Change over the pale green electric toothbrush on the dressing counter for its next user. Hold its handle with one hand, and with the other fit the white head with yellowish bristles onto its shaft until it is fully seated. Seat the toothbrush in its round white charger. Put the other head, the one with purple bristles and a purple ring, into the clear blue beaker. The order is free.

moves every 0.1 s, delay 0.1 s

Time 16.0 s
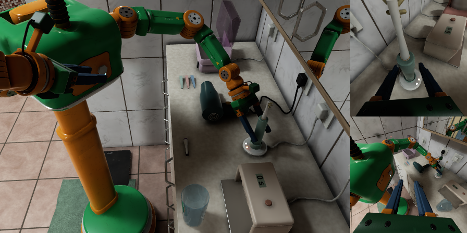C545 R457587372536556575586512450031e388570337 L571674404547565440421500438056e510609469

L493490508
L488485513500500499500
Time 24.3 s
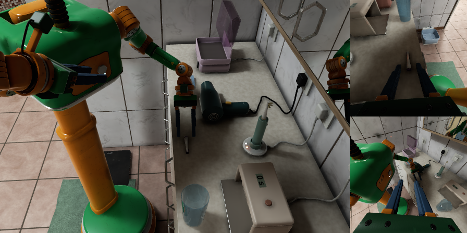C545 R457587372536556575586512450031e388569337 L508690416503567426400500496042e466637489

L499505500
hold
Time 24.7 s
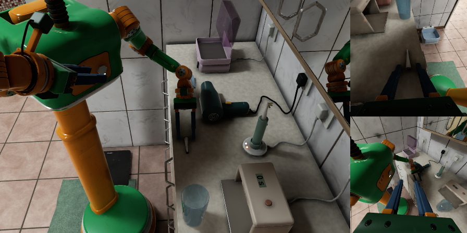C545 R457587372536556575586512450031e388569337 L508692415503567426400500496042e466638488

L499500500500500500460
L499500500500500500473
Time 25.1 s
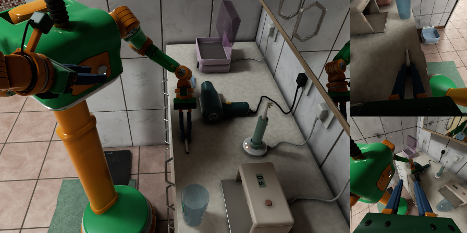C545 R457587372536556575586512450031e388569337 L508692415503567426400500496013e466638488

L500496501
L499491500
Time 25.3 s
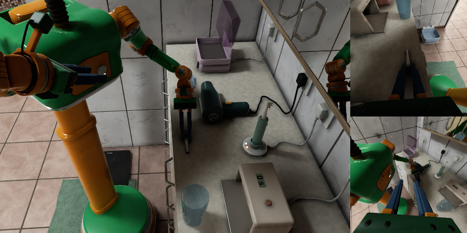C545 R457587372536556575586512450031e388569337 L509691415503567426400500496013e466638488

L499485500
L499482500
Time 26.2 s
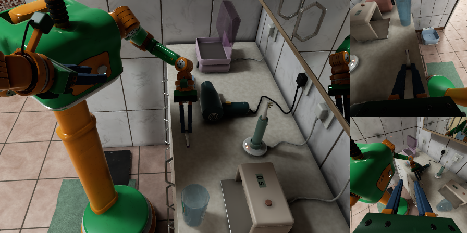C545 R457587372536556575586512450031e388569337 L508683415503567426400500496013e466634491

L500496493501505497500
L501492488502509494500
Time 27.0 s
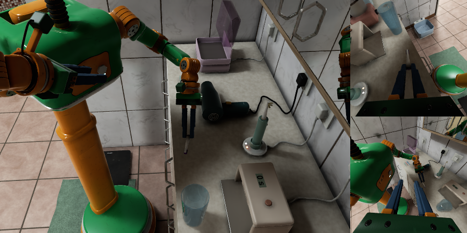C545 R457587372536556575586512450031e388569337 L509676403497574433405519526013e482634485

L500485479503515490500
L500484479503515490500
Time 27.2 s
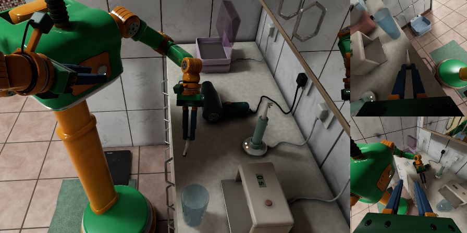C545 R457587372536556575586512450031e388569337 L510672397495577436412527539013e490634479

L499484480503515490500
L499484480503515490500
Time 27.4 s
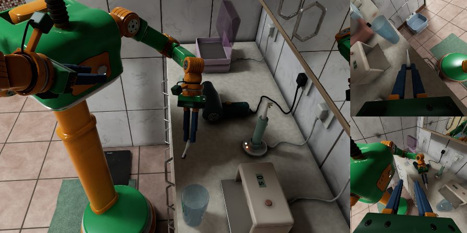C545 R457587372536556575586512450031e388569337 L510670394495579439417531547013e492634476

L500484480503515490500
L499484480503515490500
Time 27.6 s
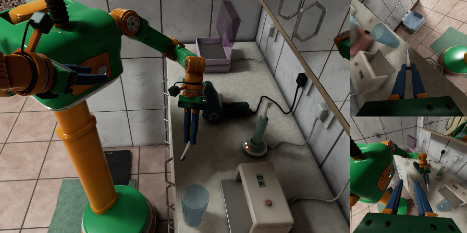C545 R457587372536556575586512450031e388569337 L510666389494581442426535557013e497633470

L499484481503514490500
L500484482503514490500
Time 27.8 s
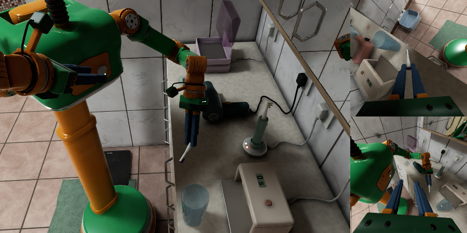C545 R457587372536556575586512450031e388569337 L510663385494583445436539566013e500632463

L500484482503515490500
L499485482504514490500
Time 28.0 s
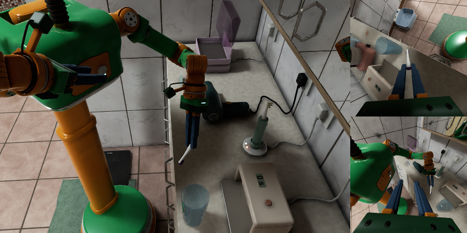C545 R457587372536556575586512450031e388569337 L510659380494585448447541574013e503630457

L500486482504514490500
L500486483503514490500
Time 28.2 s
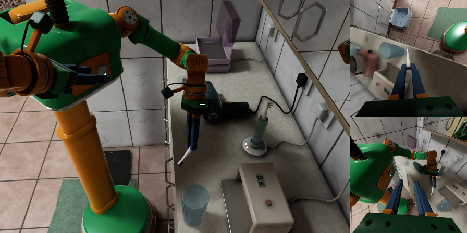C545 R457587372536556575586512450031e388569337 L510656376495588452459542581013e506628450

L500486483502514490500
L500487484503514490500
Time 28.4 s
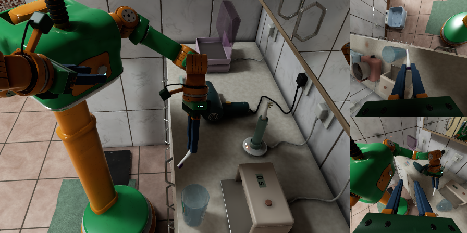C545 R457587372536556575586512450031e388569337 L510653372497589455472542586013e507625444

L500488484503515490500
L500489484503515490500
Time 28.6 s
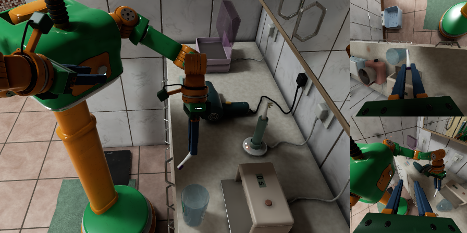C545 R457587372536556575586512450031e388570337 L510650368499591458485541590013e508621438

L500490485503514490500
L501491485503514489500
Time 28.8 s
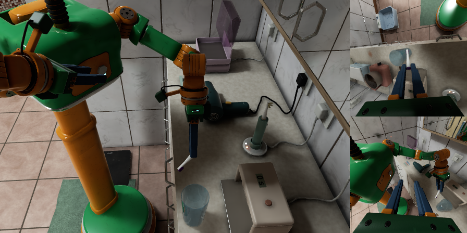C545 R457587372536556575586512450031e388570337 L510648364501592461498539592013e508618433

L501492485503514489500
L501493485503514490500
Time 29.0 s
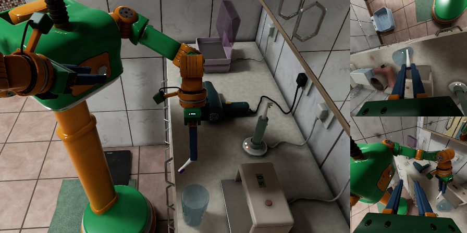C545 R457587372536556575586512450031e388570337 L511645360505593464515535592013e506613426

L501494485503515490500
L502495486503515490500
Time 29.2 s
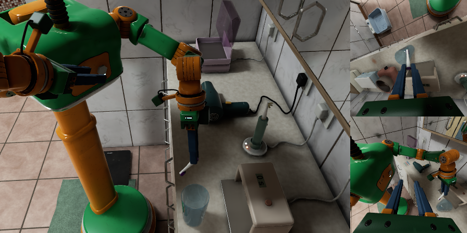C545 R457587372536556575586512450031e388570337 L511644357508594465524532592013e506611424

L502496487503514490500
L501497486503514489500
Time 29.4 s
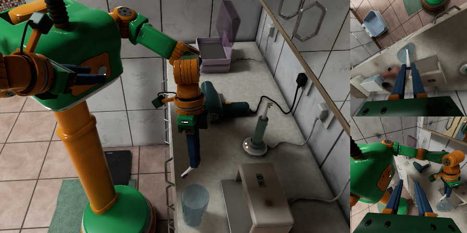C545 R457587372536556575586512450031e388570337 L511643354511594467537527589013e504608420

L502498486503514489500
L502498486503515490500
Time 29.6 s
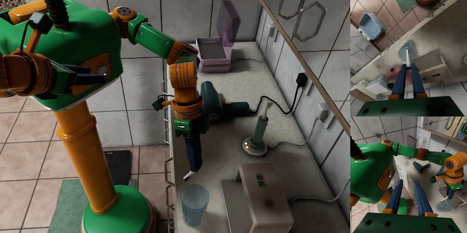C545 R457587372536556575586512450031e388570337 L512643349517594469552519584013e501604415

L502499487502515490500
L502499488502514490500
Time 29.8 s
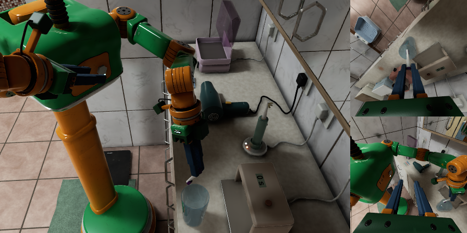C545 R457587372536556575586512450031e388570337 L512642347519593470560514579013e500603414

L502500489503512491500
L501500492502509493500
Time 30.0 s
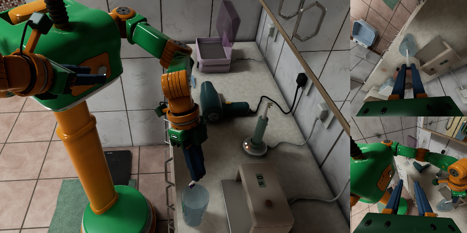C545 R457587372536556575586512450031e388570337 L513642344523592469569507572013e498602412

L501499495500506496500
L500500499500503498500
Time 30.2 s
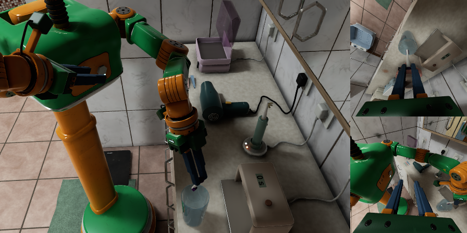C545 R457587372536556575586512450031e388570337 L513642341526592470574501567013e496600409

hold
hold
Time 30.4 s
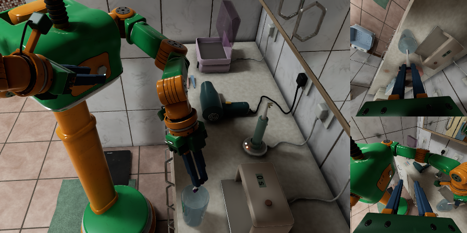C545 R457587372536556575586512450031e388569337 L513642340527591469576500565013e495600409

L500500502
hold
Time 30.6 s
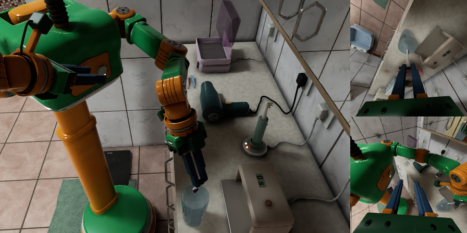C545 R457587372536556575586512450031e388569337 L513642340527591469576500565013e495600409

hold
hold
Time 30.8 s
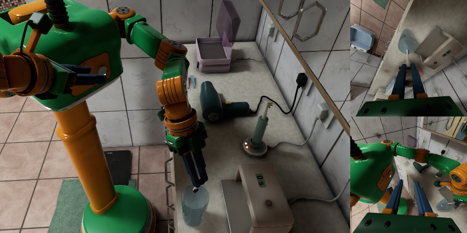C545 R457587372536556575586512450031e388570337 L513642340527591469576500565013e495600409

hold
L500500503
L500500504
hold
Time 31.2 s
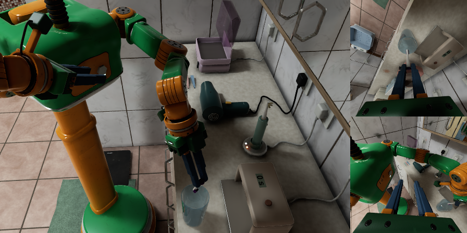C545 R457587372536556575586512450031e388570337 L513642340527591469576500565013e495600409

hold
hold
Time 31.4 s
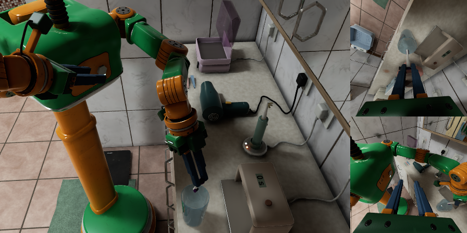C545 R457587372536556575586512450031e388570337 L514642341527591469576500565013e496600409

L499502503
L498506503500501500500
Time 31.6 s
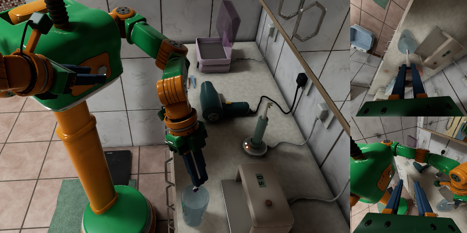C545 R457587372536556575586512450031e388570337 L513642341527591469576500565013e496600409

L498513503e499511500
L498520503
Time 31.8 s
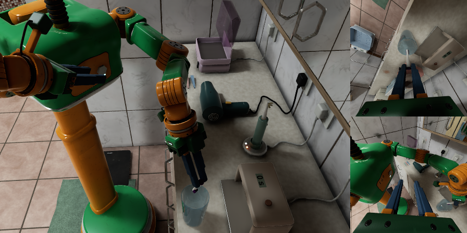C545 R457587372536556575586512450031e388570337 L513644341527591469576500565013e496601410

L498526503
L499531503
